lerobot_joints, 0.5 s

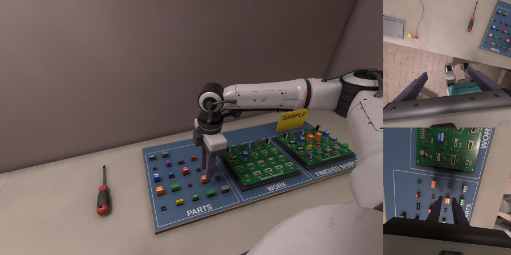R joints 97 73 -105 108 -91 82 -31, 412 -381 67, 0 0 -100, -91 41 0, 30. L joints 150 30 -110 97 141 -98 61, 350 130 397, 0 0 -100, 0 -100 0, 128. Torso joints 357. Base. Head -42 34. Camera 135 -60 524, 61 -56 -57, -68 -74 0
{"right_j1.pos": 97.4, "right_j2.pos": 73.5, "right_j3.pos": -105.3, "right_j4.pos": 108.5, "right_j5.pos": -90.8, "right_j6.pos": 81.7, "right_j7.pos": -30.7, "right_grip.pos": 23, "left_j1.pos": 149.9, "left_j2.pos": 30.3, "left_j3.pos": -110.4, "left_j4.pos": 97.0, "left_j5.pos": 141.1, "left_j6.pos": -98.1, "left_j7.pos": 60.9, "left_grip.pos": 100, "t1.pos": 356.8, "forward.pos": 0.0, "left.pos": 0.0, "turn_left.pos": 0.0, "pan.pos": -42.5, "tilt.pos": 34.4}

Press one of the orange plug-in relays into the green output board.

{"right_j1.pos": 96.5, "right_j2.pos": 72.4, "right_j3.pos": -105.3, "right_j4.pos": 108.8, "right_j5.pos": -91.1, "right_j6.pos": 80.6, "right_j7.pos": -29.2, "right_grip.pos": 23, "left_j1.pos": 149.9, "left_j2.pos": 30.3, "left_j3.pos": -110.4, "left_j4.pos": 97.1, "left_j5.pos": 141.1, "left_j6.pos": -98.1, "left_j7.pos": 60.9, "left_grip.pos": 100, "t1.pos": 356.8, "forward.pos": 0.1, "left.pos": 0.1, "turn_left.pos": 0.0, "pan.pos": -42.4, "tilt.pos": 34.4}
